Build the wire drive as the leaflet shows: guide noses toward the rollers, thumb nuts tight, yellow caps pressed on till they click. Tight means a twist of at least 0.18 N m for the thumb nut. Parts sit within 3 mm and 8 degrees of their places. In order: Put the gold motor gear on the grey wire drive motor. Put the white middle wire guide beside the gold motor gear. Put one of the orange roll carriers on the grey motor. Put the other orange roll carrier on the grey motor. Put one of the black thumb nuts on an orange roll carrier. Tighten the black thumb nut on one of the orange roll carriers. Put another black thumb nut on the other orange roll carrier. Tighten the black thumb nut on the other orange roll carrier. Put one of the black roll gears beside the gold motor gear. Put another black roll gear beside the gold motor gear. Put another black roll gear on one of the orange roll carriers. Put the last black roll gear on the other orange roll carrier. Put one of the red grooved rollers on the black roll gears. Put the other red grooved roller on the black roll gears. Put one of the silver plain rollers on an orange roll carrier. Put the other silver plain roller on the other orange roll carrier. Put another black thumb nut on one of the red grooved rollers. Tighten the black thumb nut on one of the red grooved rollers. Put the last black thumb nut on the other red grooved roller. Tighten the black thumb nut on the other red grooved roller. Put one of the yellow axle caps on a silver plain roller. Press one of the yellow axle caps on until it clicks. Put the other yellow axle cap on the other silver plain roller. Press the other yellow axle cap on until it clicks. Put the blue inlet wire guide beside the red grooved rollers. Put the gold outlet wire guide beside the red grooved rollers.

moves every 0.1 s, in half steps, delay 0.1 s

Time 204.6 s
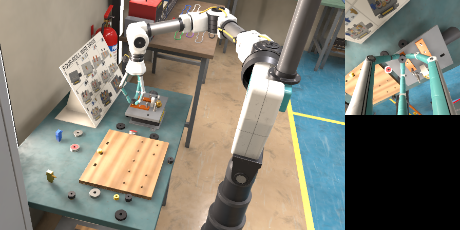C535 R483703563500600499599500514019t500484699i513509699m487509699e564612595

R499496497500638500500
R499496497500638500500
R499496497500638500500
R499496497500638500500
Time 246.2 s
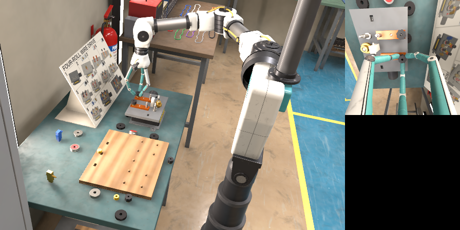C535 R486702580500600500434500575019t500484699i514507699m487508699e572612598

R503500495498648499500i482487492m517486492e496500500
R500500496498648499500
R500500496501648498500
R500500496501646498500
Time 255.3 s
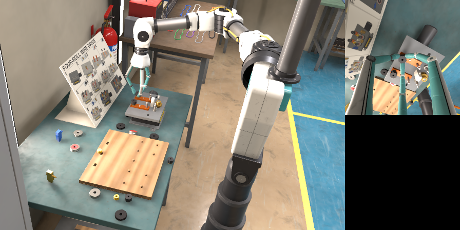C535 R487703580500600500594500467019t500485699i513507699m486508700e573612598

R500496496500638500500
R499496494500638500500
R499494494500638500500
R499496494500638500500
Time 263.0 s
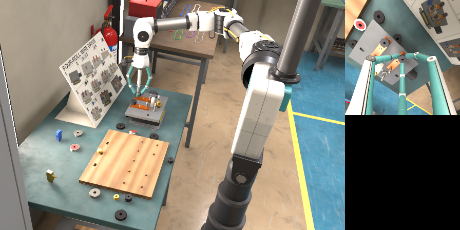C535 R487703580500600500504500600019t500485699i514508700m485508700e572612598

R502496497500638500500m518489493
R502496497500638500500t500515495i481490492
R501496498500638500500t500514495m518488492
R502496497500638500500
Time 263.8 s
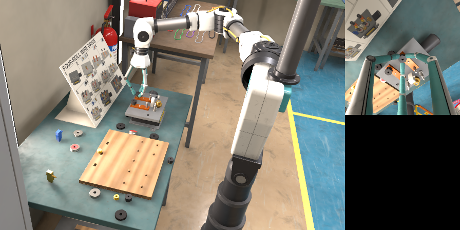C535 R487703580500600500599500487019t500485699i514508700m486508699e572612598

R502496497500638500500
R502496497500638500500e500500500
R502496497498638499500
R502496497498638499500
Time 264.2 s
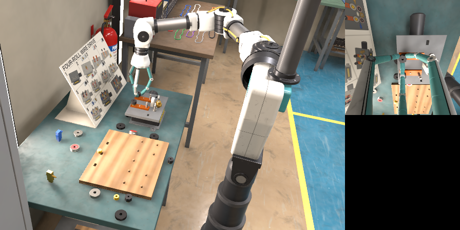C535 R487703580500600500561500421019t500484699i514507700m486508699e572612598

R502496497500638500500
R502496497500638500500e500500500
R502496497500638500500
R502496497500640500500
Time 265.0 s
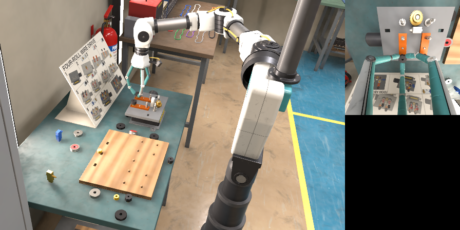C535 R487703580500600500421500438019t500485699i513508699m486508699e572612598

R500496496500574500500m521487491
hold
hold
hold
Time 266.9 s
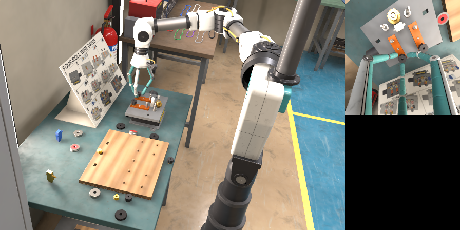C535 R487703580500600500408500461032t500477700i519511700m481511700e572612598

R501496498500368500500e500500500
R501496498500364500500
R501496498500362500500
R502498497500362500500
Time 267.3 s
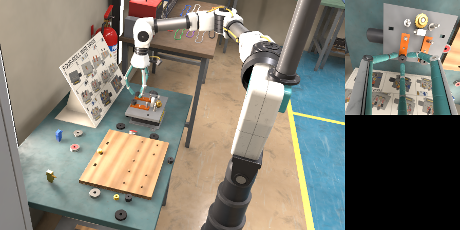C535 R487703580500600499454499411032t500477700i519511700m481511700e572612598

R502498497500362500500
R500496496502362501500e500500500
R500496496502362501500
R500496496502362501500
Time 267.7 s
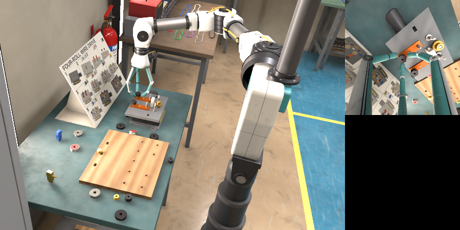C535 R487703580500600499530499405032t500477700i519511700m481511700e572612598

R502498497500362500500
R502498497500362500500e500500500
R501498498500362500500
R501496498500362500500
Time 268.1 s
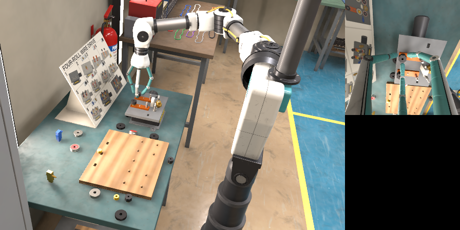C535 R487703580500600500588500453032t500477700i519511700m481511700e572612598

R502496497500362500500
R502498497500362500500e500500500
R502498497500362500500
R502498497502360501500
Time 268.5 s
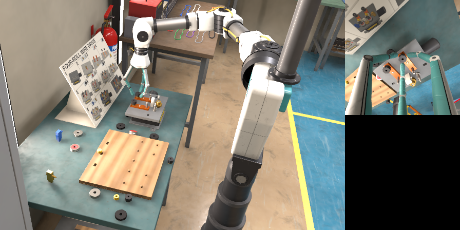C535 R487703580500600500592500538032t500477700i519511700m481511700e572612598

R502496497502360501500
R501498498500362500500
R501496498500362500500e502496501
R501498498500362500500
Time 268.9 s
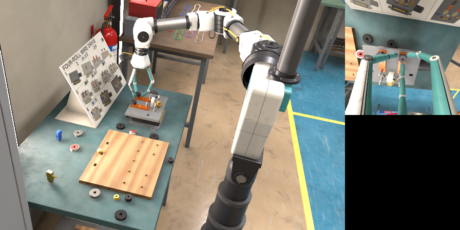C535 R487703580500600501547499588032t500477700i519511700m481511700e572612598

R501496498500362500500
R502496497500362500500
R502496497500362500500
R502498497500362500500
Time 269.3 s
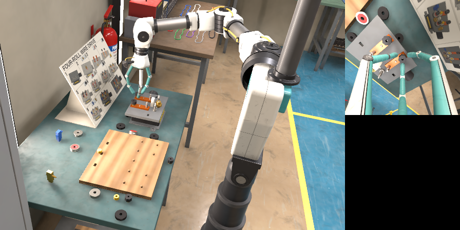C535 R487703580500600500462500592032t500477700i519511700m481511700e572612598

R501496498500362500500e500498500
R501498498500362500500
R501496498500370500500
R502498497500406500500
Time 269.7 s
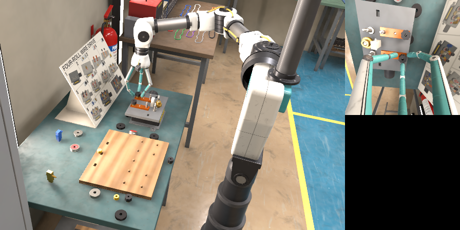C535 R487703580500600500412500548032t500477700i519511700m481511700e573612598

R502496497500448500500
hold
hold
hold
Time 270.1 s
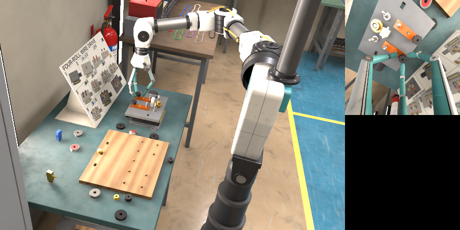C535 R487703580500600499400500508032t500477700i519511700m481511700e573612598

R501498498
Rt500505500i495497500m505497500
hold
R499498497t500505500i495497500m505497500
Rt500505500i499500500m505497500
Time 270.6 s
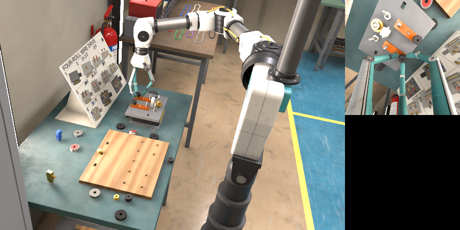C535 R487703580500600499400500508023t500482700i516509700m485509700e572612598

R501498498502522501500t500502499i498499499m503498499
R501498498500564500500t500507497i490494496m510495496
R501498498500602500500t500512495i483491493m516491493
R499498497500626500500i483492494m514491494e500500500
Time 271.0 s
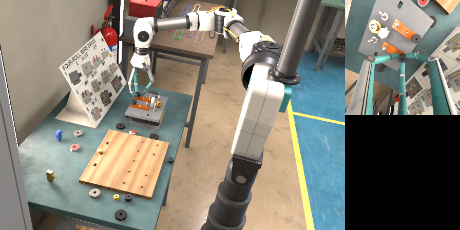C535 R486703580499600500402499519021t500483699i516508699m487509700e572612598

R500496496500634500500m512490495
R500496496500638500500i484493495
R500496496498638499500i485493495
R502496497498640499500e496498500
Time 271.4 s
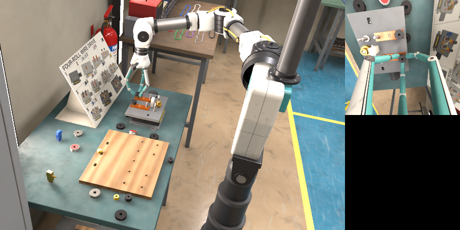C535 R486703580500600500440500580019t500483699i514508699m487508699e572612598

R500496496500638500500
R500496496500638500500
R499496497500638500500t500512497i485491495m514489494
R499496497500638500500t500513496i483490493m517487492
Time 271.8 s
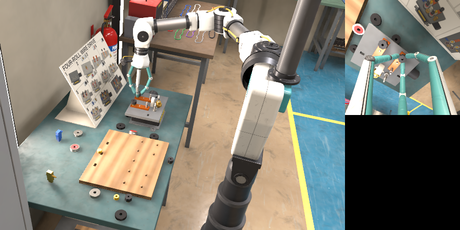C535 R487703580500600500514500599019t500484699i514508699m487508700e572612598

R499496497500638500500t500515495i481489492m519486491
R499498497500638500500t500516495i480488492m520486491e500498500
R499496497500640500500m520485491
R499496497500640500500
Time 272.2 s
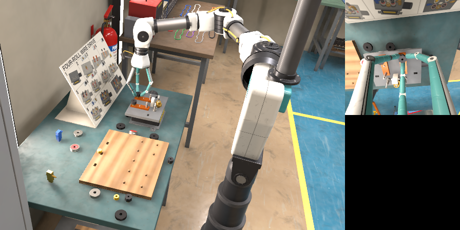C535 R487703580500600499579500561019t500484699i513508699m487509699e572612598

R499496497500638500500
R499496497500638500500
R499498497500638500500e500502500
R499498497500638500500
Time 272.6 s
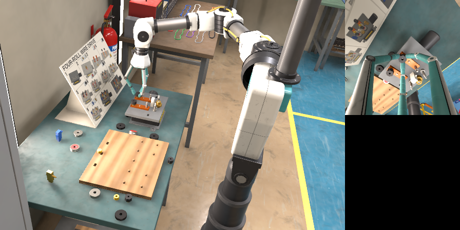C535 R487703580500600499597500477019t500485699i514509699m487509699e572612598

R501498498500638500500
R501498498500638500500
R501498498500638500500e502496501
R501498498498640499500t500515495i479488491m518484491
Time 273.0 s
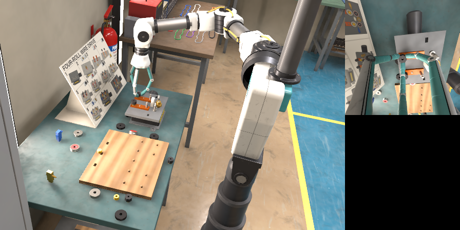C535 R487703580499600499553500415019t500484699i514508699m488509699e572612598

R501498498498640499500
R501498498500638500500
R501496498500638500500t500513496i482490493m515486493
R501498498500638500500t500510497i486491495m512487494
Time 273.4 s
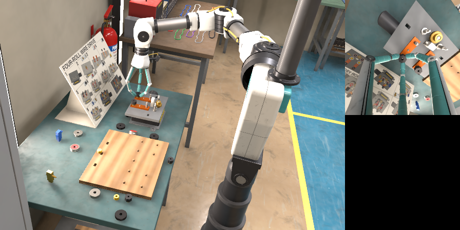C535 R487703580499600499478499402019t500484699i514508699m487508699e573612598

R501498498500638500500t500511496i485491494m513487493e500498500
R501498498500638500500t500513496i482490493m515486493
R501498498500616500500t500512496i484491494m513487494
R501498498500574500500t500514496i482490493m515486493
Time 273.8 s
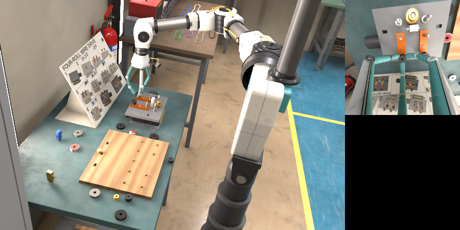C535 R486703580499600500416499446019t500483699i514508699m487508699e572612598

Rt500512496i485492494m513488494
Rt500511497i486492495m512488495
hold
hold
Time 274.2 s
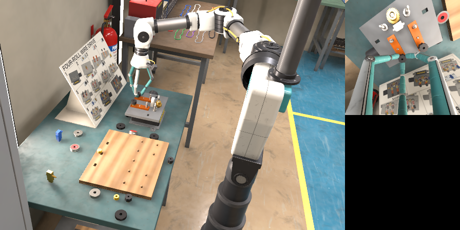C535 R486703580499600500406499466019t500483699i514508699m487508699e572612598

R501498498500500500500t500509497i489494496m509491496
Rt500503499i496498499m503497499
Rt500499500i501500500m499500500
Rt500499500i501501500m499501500
Rt500498500i501501500m498501500
R502496497t500498500i501501500m498501500
R502496497t500497500i502502500m497501500
Rt500499500i502501500
Rt500499500i502501500m497502500
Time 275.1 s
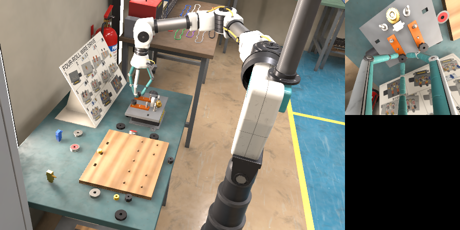C535 R486703580499600500406499467027t500479699i517510700m484510700e572612598

hold
R501496498500494500500
R502496497500458500500
R502498497500416500500
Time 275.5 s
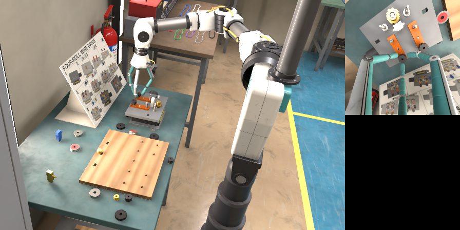C535 R486703580499600500406499466031t500478699i519511700m481511700e572612598

R502498497502384501500t500499500
R501498498503370499500e500500500
R499496497503366499500
R500496496503364499500
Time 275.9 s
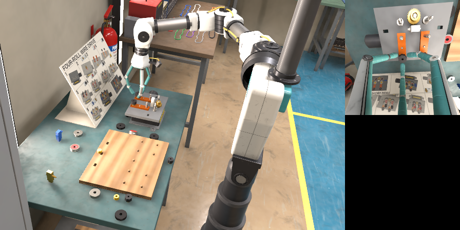C535 R486703580499600500437499422032t500477699i519511700m481512700e573612598

R500496496502362501500
R502498497500362500500e500500500
R504498498500364500500
R501498498503364499500
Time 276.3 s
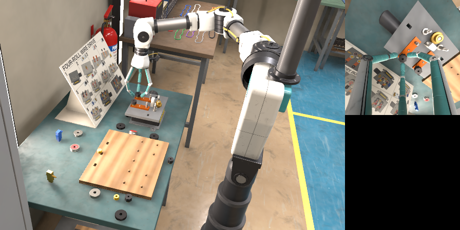C535 R486703580499600500509500400032t500477699i519511700m481512700e572612598

R500496496502364501500
R502496497502364501500
R502496497502364501500e502496501
R503498499503364499500
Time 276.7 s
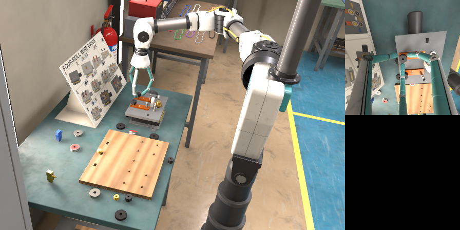C535 R486703580499600500576501435032t500477699i519511700m481512700e572612598

R501498498503364499500
R502496497502364501500
R502496497502364501500
R502498497502364501500
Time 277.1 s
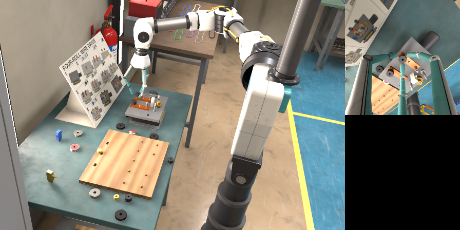C535 R486703580499600501600501506032t500477699i519511700m481512700e572612598

R501498498503362499500e500500500
R501498498501362498500
R501496498500364500500
R502498497500364500500
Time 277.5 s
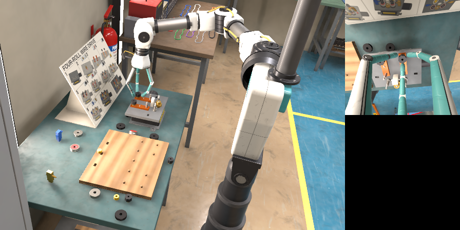C535 R486703580499600501567500574032t500477699i519511700m481512700e573612598

R501496498502364501500
R501496498502370501500e500500500
R502498497502406501500
R502498497500448500500
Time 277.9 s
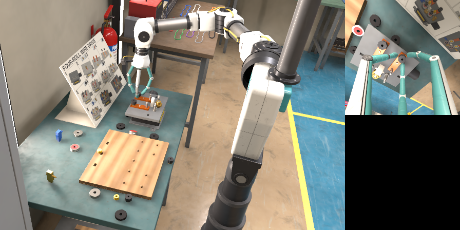C535 R486703580499600500488500599032t500477699i519511700m481512700e573612598

hold
hold
hold
hold
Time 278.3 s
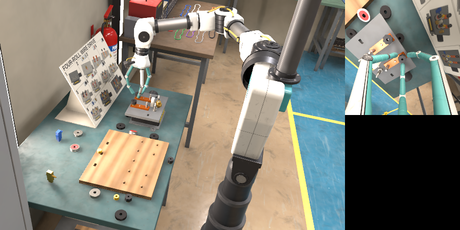C535 R486703580499600499474500597032t500477699i519511700m481512700e573612598

Rt500504500i495498500m505497500
hold
R500496496t500504500i495497500m505497500
Rt500504500i496497500m501499500
Rt500504501i500499500
R502496497t500501500i498498499m503498499
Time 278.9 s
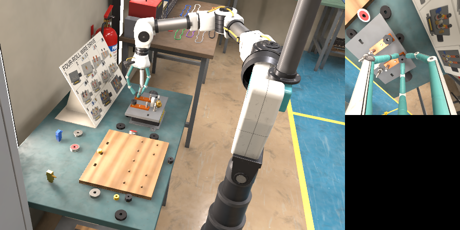C535 R486703580499600499474500597022t500483700i514509700m485509700e573612598

Rt500506498i490494496m512493496
Rt500512495i482489493m519488493
Rt500516494i478487491m522487491
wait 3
R502496497500522500500m521486491
R502496497500560500500
R500496496500596500500
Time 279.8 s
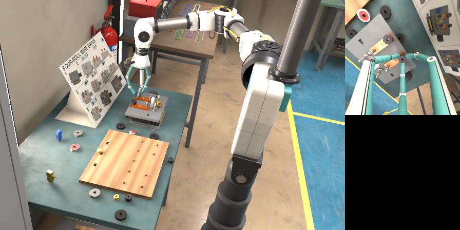C535 R486703580499600499476500597019t500484699i513508699m487509700e573612598

R500496496498618499500
R500496496498626499500e496498500
R500496496498628499500
R500496496498630499500
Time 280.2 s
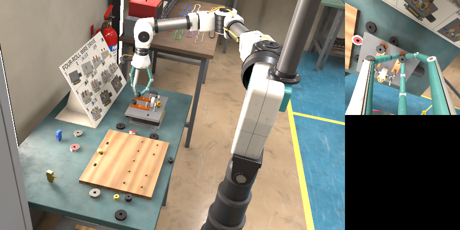C535 R487703580499600500534501594019t500484699i513508699m487509700e573612598

R500496496498630499500
R500496496498630499500
R500496496498628499500e500500500
R500496496500628500500
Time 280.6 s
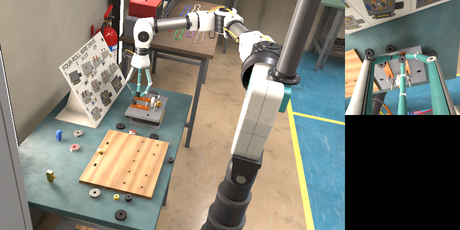C535 R487703580499600499588501547019t500484699i513508699m487509700e573612598

R499496497500628500500m519485491
R499496497500616500500
R499496497499594502500
R499496497499572502500
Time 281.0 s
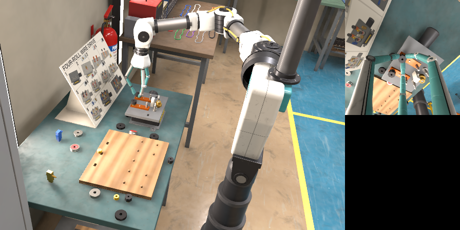C535 R487703580499600499596500471019t500484699i513508699m487509700e573612598

R499496497499558502500
R499496497500554500500e500496500
R499496497500552500500
R499496497500552500500
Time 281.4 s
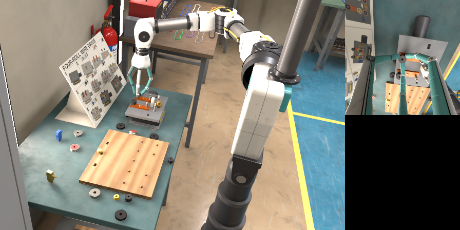C535 R487703580499600499582500443019t500484699i513508699m487509700e573612598

R499496497500552500500
R499496497500552500500
R499496497500552500500i478490491m518484491
R499496497499552502500
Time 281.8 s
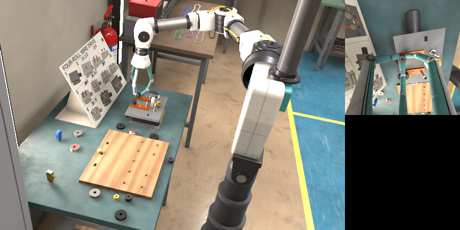C535 R487703580499600499559500419019t500484699i514507699m488510700e573612598

R501496498499552502500
R501496498499552502500
R501496498500552500500i477491491m517482491
R501496498500552500500
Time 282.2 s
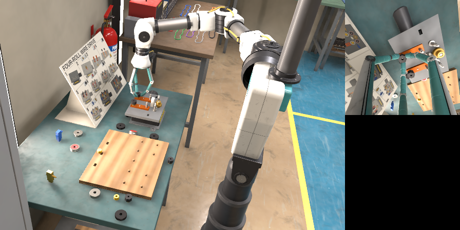C535 R487703580498600499536500407019t500484699i514507699m488510699e573612598

R501496498498552499500
R501496498498546499500i476492491m516481491e502494501
R501496498500536500500
R501496498500526500500i475493491m515480491
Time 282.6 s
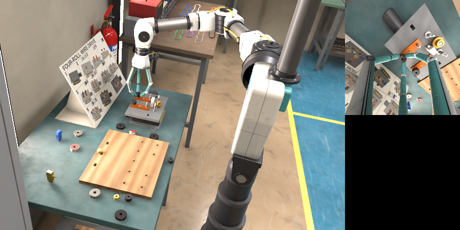C535 R486703580499600499509499400019t500484699i514506699m489510699e573612598

R501496498500520500500
R501496498500520500500i475494491m514479492
R501496498500518500500
R502496497500518500500t501515495m514478491
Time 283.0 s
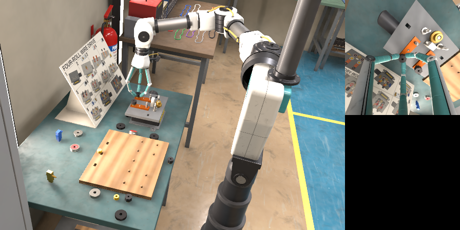C535 R486703580499600499495499400019t500484699i515506699m489510699e573611598

R501496498500518500500
R501498498500500500500t501515495i474495491m513477491
hold
hold
